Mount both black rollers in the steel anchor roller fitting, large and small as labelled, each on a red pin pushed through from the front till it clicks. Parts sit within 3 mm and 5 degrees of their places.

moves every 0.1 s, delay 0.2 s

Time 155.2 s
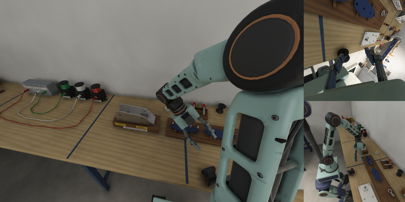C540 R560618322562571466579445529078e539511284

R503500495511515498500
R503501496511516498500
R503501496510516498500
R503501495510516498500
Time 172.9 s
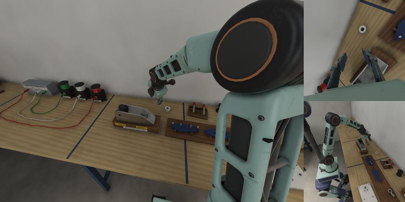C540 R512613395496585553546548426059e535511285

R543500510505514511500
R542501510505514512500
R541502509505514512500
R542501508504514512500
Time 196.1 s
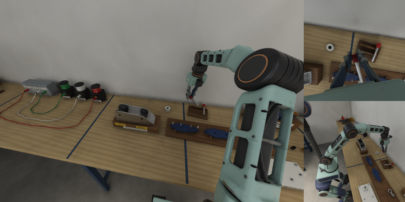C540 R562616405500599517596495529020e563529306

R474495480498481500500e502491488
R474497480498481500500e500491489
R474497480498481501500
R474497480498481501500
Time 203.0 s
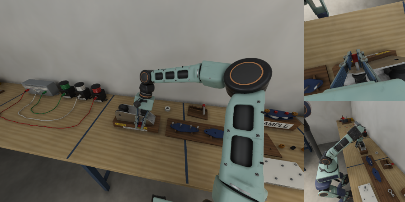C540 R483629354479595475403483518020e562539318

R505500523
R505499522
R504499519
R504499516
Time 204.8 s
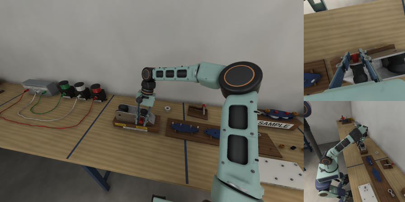C540 R484629361478594475403482518036e561542320

R501495498
R501490496
R502485495
R504481495500502499500
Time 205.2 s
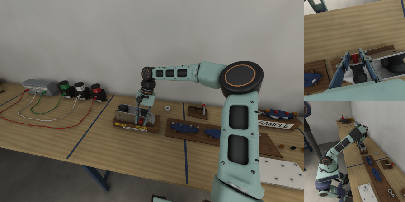C540 R484627359478594475403482518036e562541318

R507479496500504498500
R510480499500508497500
R514484502499511496508
R518489505498514495500
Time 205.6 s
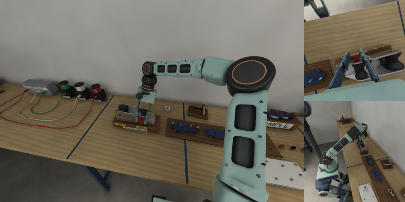C540 R487618358479595477404485524036e563535313

R521493509499516495500e505493491
R523497510499518495500
R524499511499518494500
R523500511500518494500
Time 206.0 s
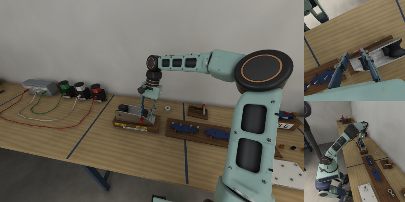C540 R494615361481596480410491543044e564532309

R524500511500518495500
R525500511500518495500
R524500511500518495500
R523500511500518495500
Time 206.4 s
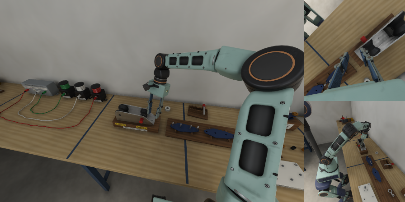C540 R505615365483597483425498566044e565529306

R524500511500518496500
R524500511500518496500
R523500510501518496500
R523500511501518496500
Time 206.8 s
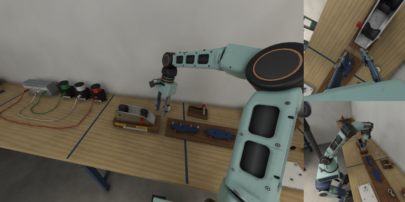C540 R515615370485598488446503584044e565527303

R524500511500518496500
R524500511500519496500
R523500511501519496500
R524500510502518496500
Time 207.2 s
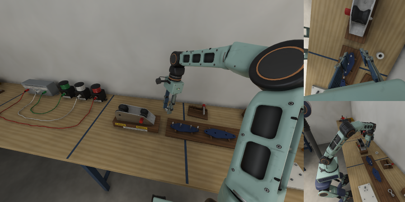C540 R526615376488599492475505597044e565526302

R524500511501518497500
R524500511501518497500
R524500511502519497500
R524500510502519497500
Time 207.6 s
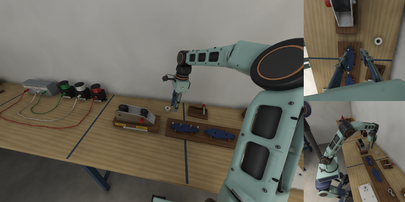C540 R537615380491600496502504600044e566525301

R524500511502519498500
R523500512502518498500
R523500511502518498500
R523500510502519498500
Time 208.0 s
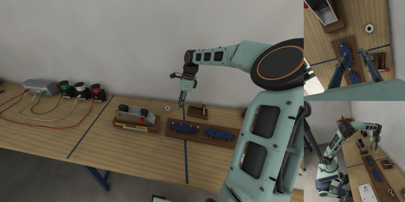C540 R546615385493600500527501596044e566525300

R524500511502519499500
R524500511502518499500
R524500511502518499500e505504502
R523500511503518499500e505504502
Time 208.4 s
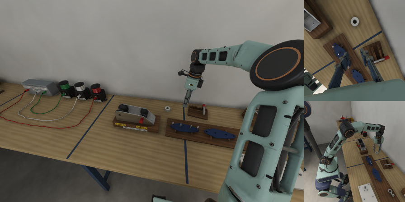C540 R558615390496600505556498583044e567526301

R524501511503519499500
R524500510503519499500
R523500510503519500500
R523500511503518500500
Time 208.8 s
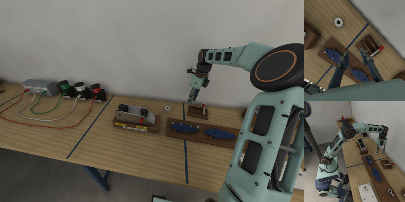C540 R568615395499600509577495564044e568527302

R524500511503518500500
R523500511503518500500
R524500511503519500500
R523501511503518500500
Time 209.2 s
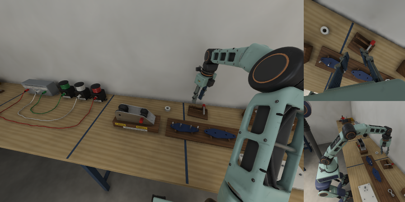C540 R577615399501599513590494543044e570529304

R522502511504518501500
R522505510504518501500
R522508509504519501500
R519512509504518501500
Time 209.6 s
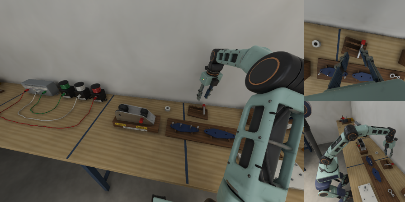C540 R587615403503599517599494516044e571532307

R517515508504518501500
R513517508504518502500
R510518507505517502500
R507517506504514501500
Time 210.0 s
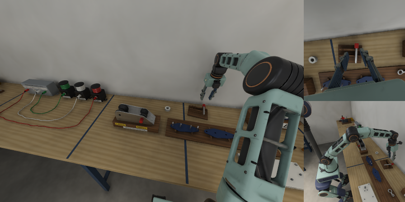C540 R595621407506598521599496488044e572536309

R503513504503511501500
R501510503502507501500
R501506501501504500500
R500503501
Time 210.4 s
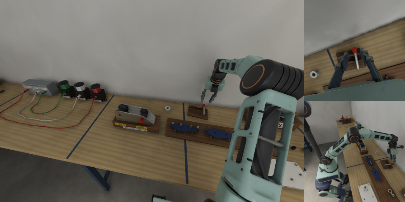C540 R597628410508597524595500468044e572537311

R500501500500501500500
hold
hold
R500503501
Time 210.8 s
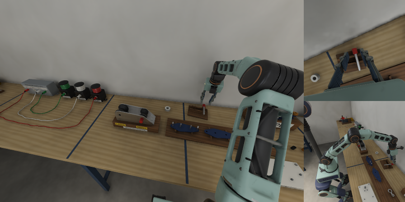C540 R598629410509597524594500466044e572537311

R501507503
R501512505
R502516506
R502520507
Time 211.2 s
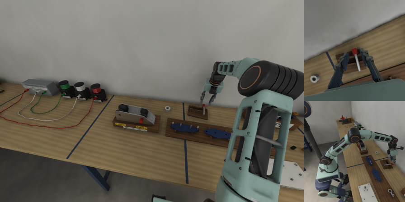C540 R598631411509597524594500466044e572539313

R502522507501499500500
R502519506
R502516504
R501511503
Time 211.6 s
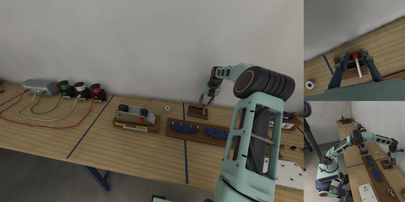C540 R599640414508597525594501466044e573544316

R500506501
R500502500
hold
hold
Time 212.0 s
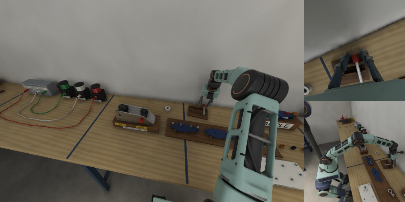C540 R599644415508597525594501466044e574546317

R501500500500500500460
R501500500500500500460
R500500500500500500460
hold
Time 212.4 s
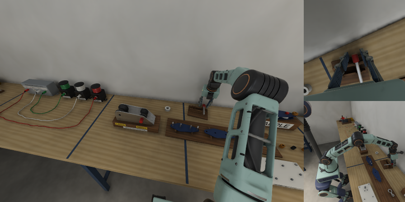C540 R599644415508596525594501466036e574546317

hold
hold
hold
hold
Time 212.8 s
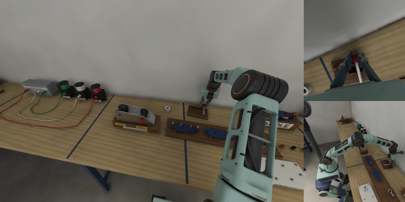C540 R599644415508596525594501466020e574546317

R500498500
R500496500
R500491500
R500487500
R497482499499498499500
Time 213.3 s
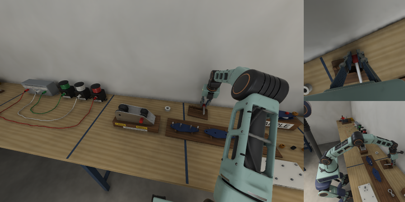C540 R599641415508596525594501467020e573545317

R493480497498496499500e499492494
R488478494498492499500
R485477492497489499500
R479476490496486499500
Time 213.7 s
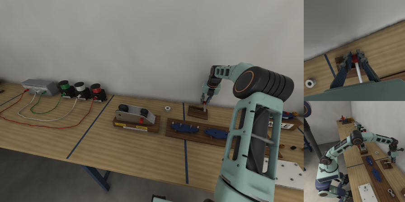C540 R595633413508597524597498475020e573541314

R475476489495483498500
R475476488495482498500
R474477488495482499500
R473479487496482499500
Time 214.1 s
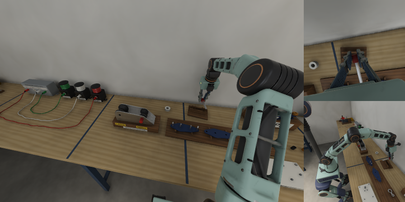C540 R586624408506598520600494497020e570535310

R472482486496482499500
R471485486496482499500
R469489485495481499500
R468493485495481500500
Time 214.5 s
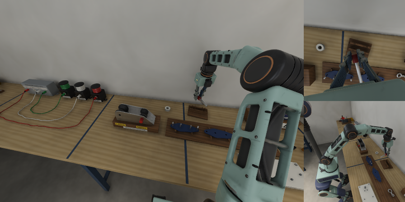C540 R574615403503599516597493524020e566529306

R467495484496481500500
R467496484497482500500
R467497484496482500500
R467497484496482500500
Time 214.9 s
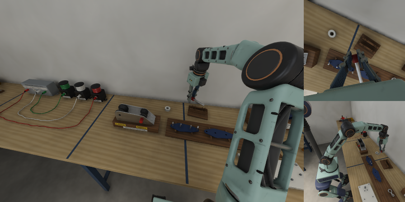C540 R558613395500599511584494554020e563525302

R467498484496481501500
R467497483497481501500
R467497484497482501500
R466497484497482501500
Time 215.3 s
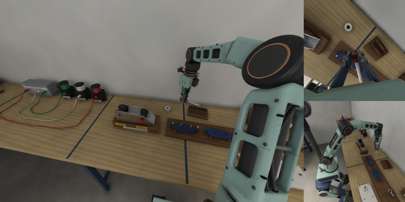C540 R544612388498600506565497576020e560522300

R466497484497481502500e498498498
R466497484497481502500e499498499
R467497484497481502500e497498499
R467497485498482502500e495499499
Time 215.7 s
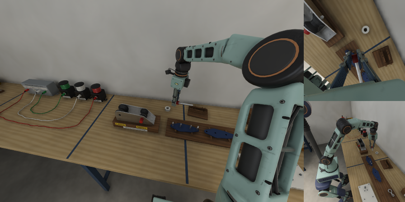C540 R531611381495600502545501589020e558521298

R466497484498482502500
R466497484498482502500
R466497484498481503500
R466497484498481503500
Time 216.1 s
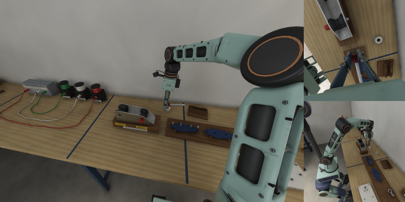C540 R516609374493600497518504598020e556520298

R467497484498482503500
R466497484498481503500
R466497484498481503500
R466497484499482504500
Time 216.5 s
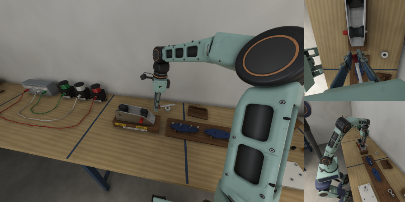C540 R502608367490599492490507599020e553521300

R467497484499482504500
R467497484499482504500
R466497484499481505500
R466497483499481505500
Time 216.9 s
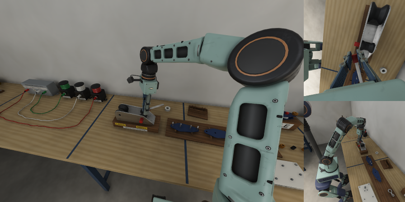C540 R485607359487598487459506591020e550522302

R467497484499482505500
R467497484499482505500
R468498485500483505500
R473498488500486504500e493508510
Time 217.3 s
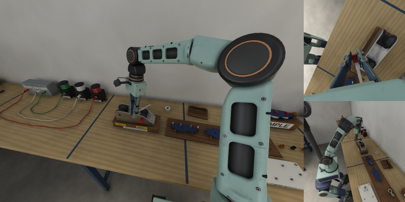C540 R471605352485597482435504576020e547524306

R479498490500489503500e495507509
R486498493500493502500
R492499496500496502500
R496500499500498501500
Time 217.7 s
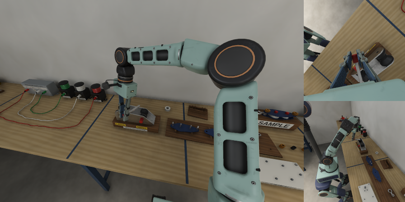C540 R463605348484597480425501566020e544527310

R499500500
hold
hold
R500501497500498500500
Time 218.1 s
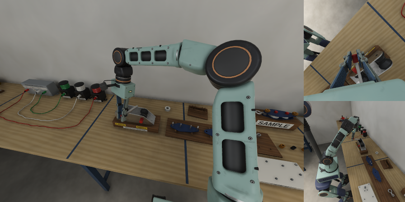C540 R462605348483597480424500565020e544528310

R500503493500495500500
R499507486500492500500
R498511482501488500500
R493516481501485500500
R487520484500483500500
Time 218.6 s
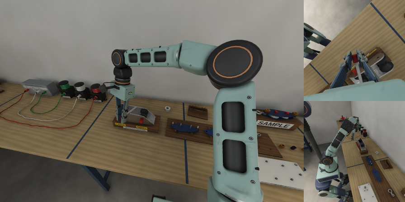C540 R462607344485597479418500558020e544527310

R481523491500482499500
R477525497500482500500
R474525501500484500500
R477522504500487500500
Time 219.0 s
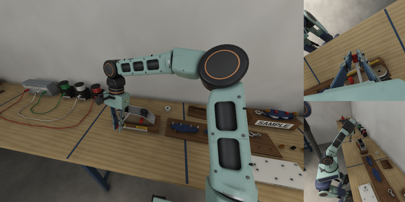C540 R454618338492597476405500532020e536534317

R481517507500491501500
R487512509500495501500
R493507510
R497504511501499500500
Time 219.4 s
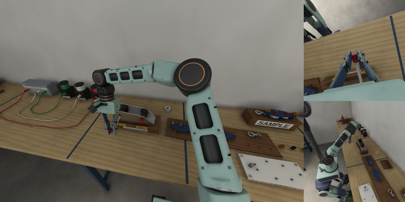C540 R446625341496596474402500518020e527543323

R501501512
R502500512
R502500512
R502500514
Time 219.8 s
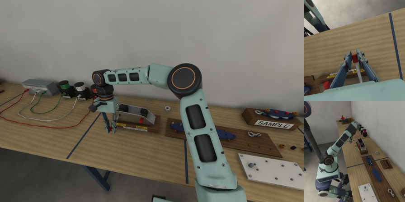C540 R445627346496597475401500517020e525546324

R502499516
R503499516
R504499516
R504500516
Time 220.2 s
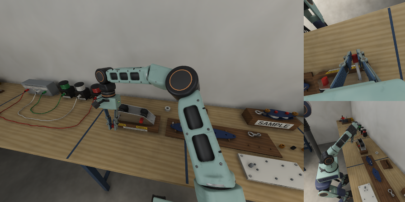C540 R446626352496597474401500517020e524548326

R504500515
R505499518
R505499516
R504499517
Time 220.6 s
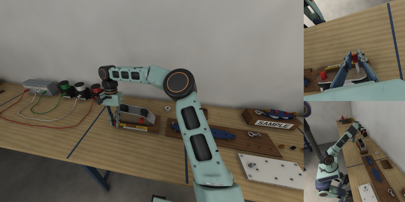C540 R448626357496596474401500517020e523551327

R503499515
R502499511
hold
hold
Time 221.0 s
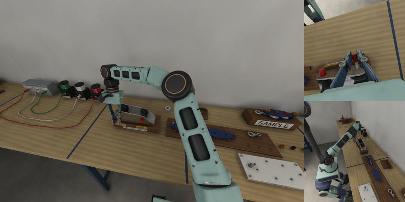C540 R448627360496596473401500517020e522552328

hold
R502499509
R503499512
R503499515
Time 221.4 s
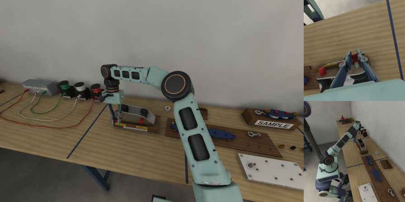C540 R448627361496596473401500517020e522552328

R504499518
R504499520
R504499521
R504498518
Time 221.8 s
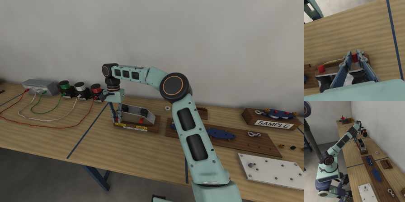C540 R449627365496596473401500517020e520555329

R503498514
hold
hold
R501499507
